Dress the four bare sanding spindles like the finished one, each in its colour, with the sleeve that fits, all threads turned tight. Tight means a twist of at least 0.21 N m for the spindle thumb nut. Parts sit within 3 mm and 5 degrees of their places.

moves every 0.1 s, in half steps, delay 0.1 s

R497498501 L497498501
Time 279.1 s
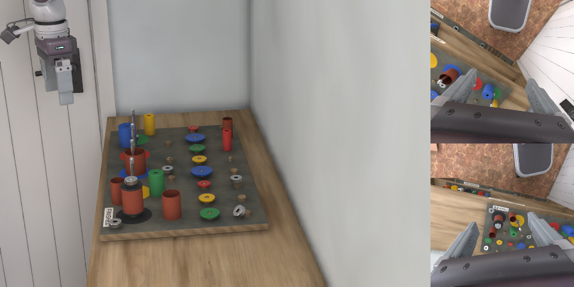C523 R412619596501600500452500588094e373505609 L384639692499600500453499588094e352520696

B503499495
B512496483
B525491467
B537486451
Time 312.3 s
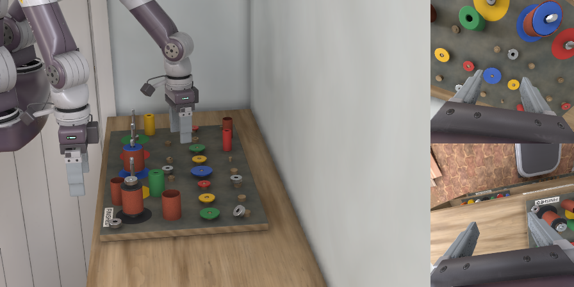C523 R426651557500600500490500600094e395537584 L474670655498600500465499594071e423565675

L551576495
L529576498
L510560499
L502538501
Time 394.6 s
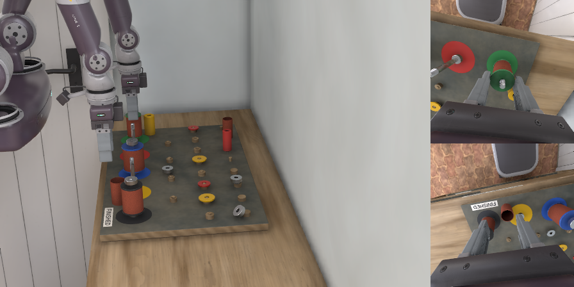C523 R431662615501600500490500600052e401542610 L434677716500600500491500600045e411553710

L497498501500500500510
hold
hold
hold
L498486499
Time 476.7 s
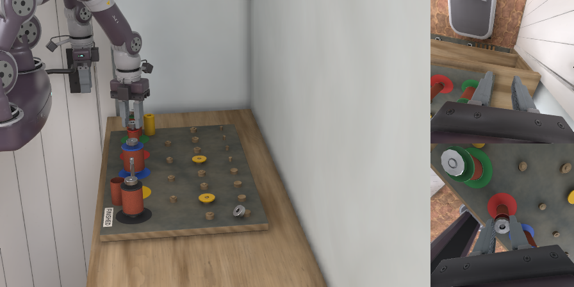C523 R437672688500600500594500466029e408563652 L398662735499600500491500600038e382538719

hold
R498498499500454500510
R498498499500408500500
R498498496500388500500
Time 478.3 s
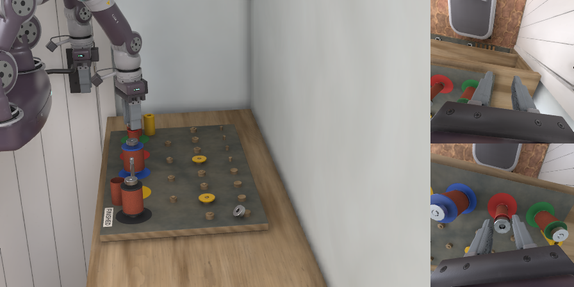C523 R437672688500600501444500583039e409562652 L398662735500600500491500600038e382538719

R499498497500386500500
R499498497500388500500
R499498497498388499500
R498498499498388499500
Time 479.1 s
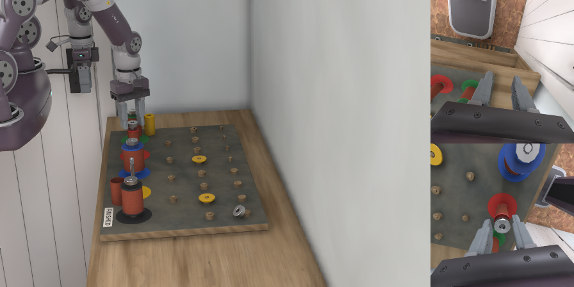C523 R437672688500600500416500446039e408562652 L398662735500600500491500600038e382538719

R498498499500386500500
R498498499500386500500
R498500499500386500500
R499498497500388500500
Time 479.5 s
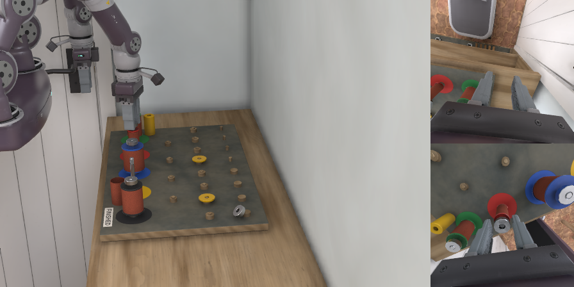C523 R437672688501600500491500400039e408562652 L398662735500600500491500600038e382538719

R499498497500404500481
R499498497500482500500
R499498497500566500500
R499498497500612500500
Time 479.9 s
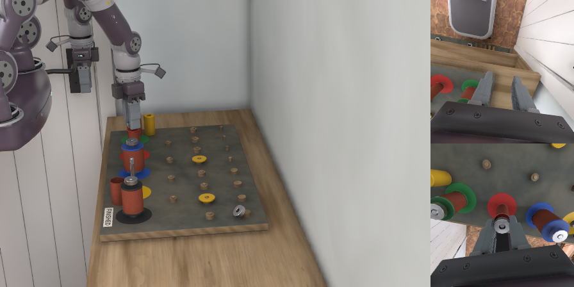C523 R437672688501600500545500411029e408562652 L398662735500600500491500600038e382538719

R499498497501622498500
R499498497501622498500
R499498497500620500500
R499498497502620501500
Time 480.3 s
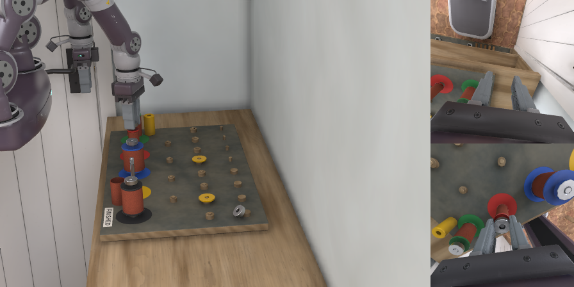C523 R437672688501600500463500407029e408562652 L398662735500600500491500600038e382538719

R499498497501622498500
R499498497500622500500
R499498497500620500500
R499498497501622498500
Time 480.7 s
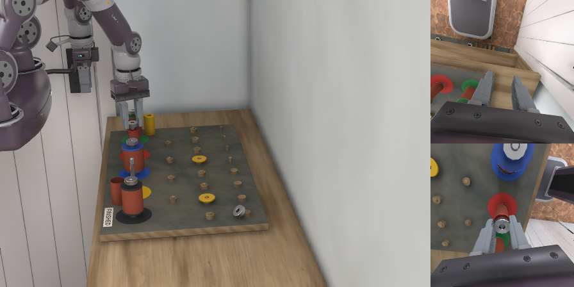C523 R437672688500600500405500469028e409562652 L398662735500600500491500600038e382538719

R499500497500624500500
R499500497500624500500
R499500497500622500500
R499500497501620498500
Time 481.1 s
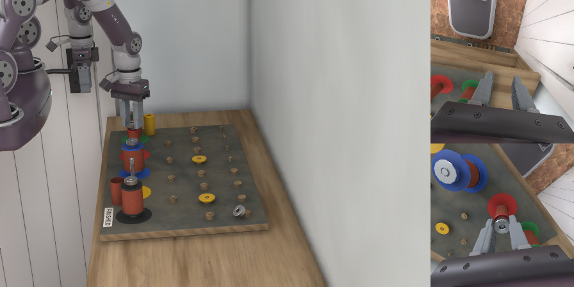C523 R437673688500600500416500554028e409563652 L398662735500600500491500600038e382538719

R499500497501624498500
R499500497500624500500
R499500497500622500500
R498500499500620500500
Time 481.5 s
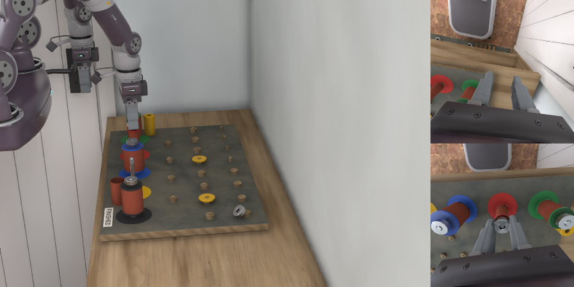C523 R437673688500600500487500599028e409563652 L398662735500600500491500600038e382538719

R498500499500622500500
R498500499501622498500
R499500497501622498500
R499498497500622500500
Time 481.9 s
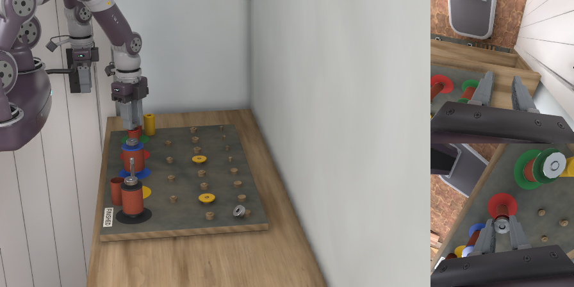C523 R437673688500600500568500573028e409563652 L398662735500600500491500600038e382538719

R499498497500620500500
R498498499501622498500
R498498499501614498500
R498498499501572498500
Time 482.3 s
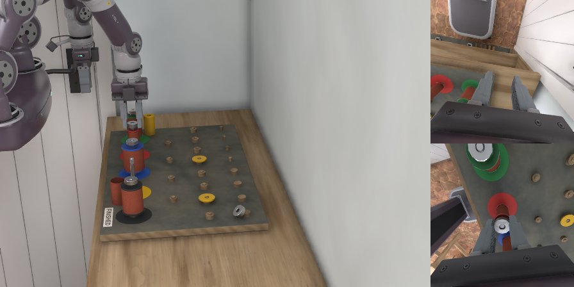C523 R437673688500600500600500505028e409563652 L398662735500600500491500600038e382538719

R498498499500530500500
hold
hold
R499498497501454498511
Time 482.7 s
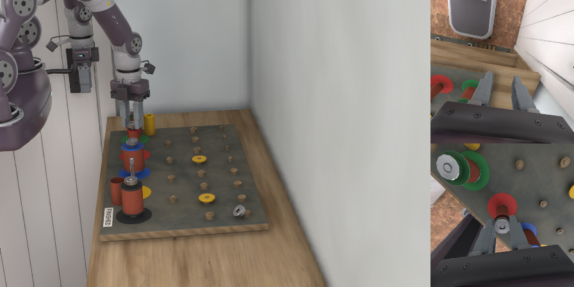C523 R437673688500600500593500462028e409563652 L398662735500600500491500600038e382538719

R499498497500408500500
R497500498500388500500
R498500499500388500500
R498498496500388500500
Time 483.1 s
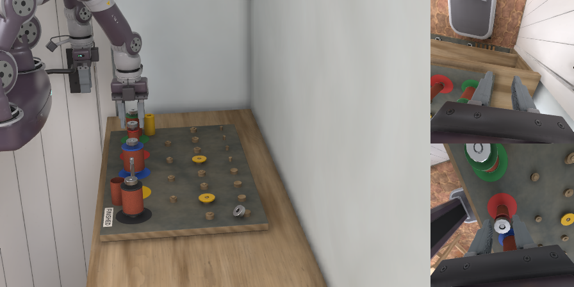C523 R437673688500600500599500513039e409563652 L398662735500600500491500600038e382538719

R499498497500388500500
R499498497500386500500
R499498497500386500500
R499498497500386500500
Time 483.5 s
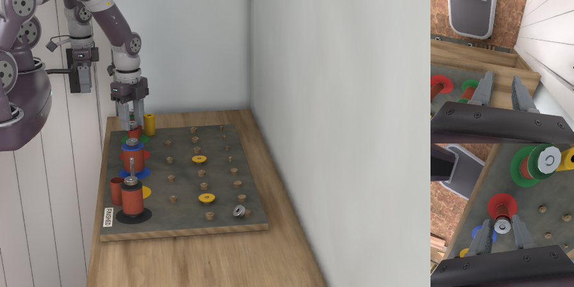C523 R437673688501600500559499581039e409563652 L398662735500600500491500600038e382538719

R498498499500386500500
R498498499499388502500
R498498499499386502500
R499500497500388500500
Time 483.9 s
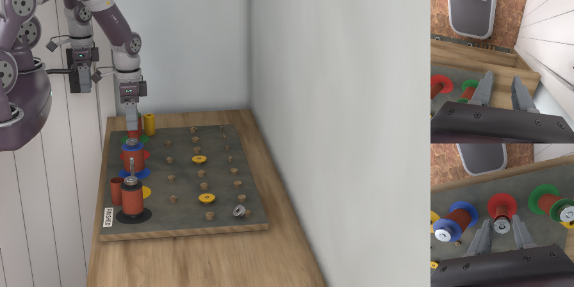C523 R437673688500600500480500598039e409562652 L398662735500600500491500600038e382538719

R498500496500386500500
R498498496500388500500
R498498499500388500500
R498498499500388500500
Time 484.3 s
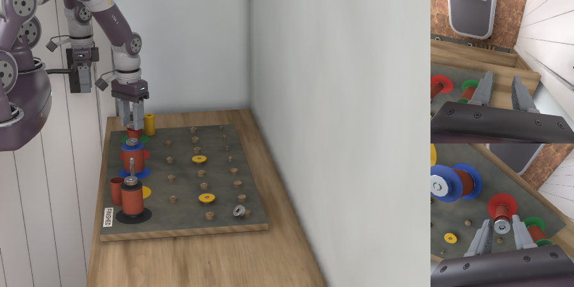C523 R437673688500600500415500553039e409562652 L398662735500600500491500600038e382538719

R499498497500386500500
R499498497500386500500
R499498497500388500500
R498498499500388500500
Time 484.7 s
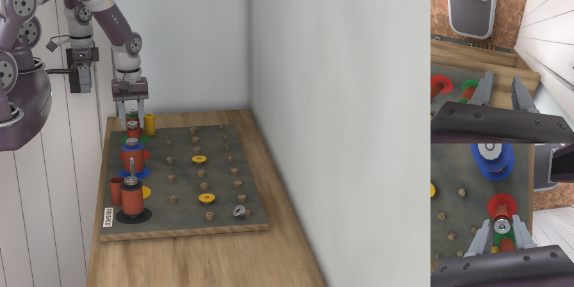C523 R437673688500600500401500484039e409562652 L398662735500600500491500600038e382538719

R498498499500388500500
R498500499500388500500
R499500497500388500500
R499498497500388500500
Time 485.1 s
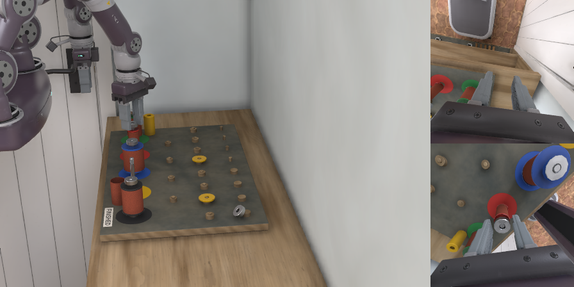C523 R437673688500600500452500412039e409563652 L398662735500600500491500600038e382538719

R499498497500386500500
R498498499500386500500
R497498498500402500480
R499498497502482501500
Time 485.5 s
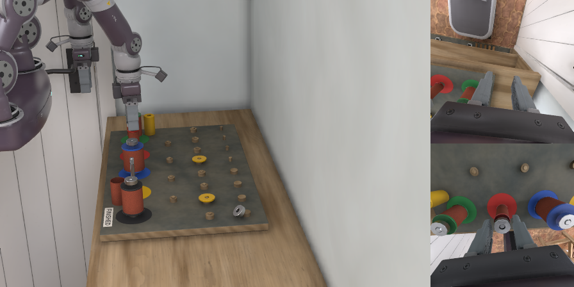C523 R437673688500600500532500405039e409563653 L398662735500600500491500600038e382538719

R499498497503568499500
R499498497501614498500
R499498497500624500500
R499498497500622500500
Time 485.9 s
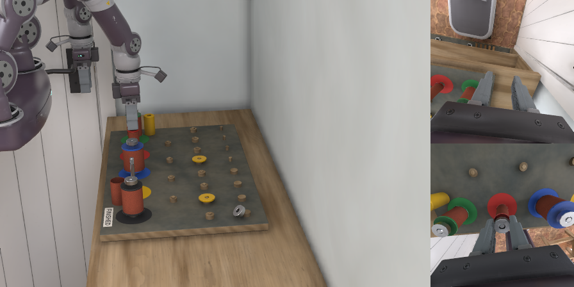C523 R437673688501600500507500400029e409562652 L398662735500600500491500600038e382538719

R499498497501622498500
R499498497501622498500
R499498497500622500500
R499498497500622500500
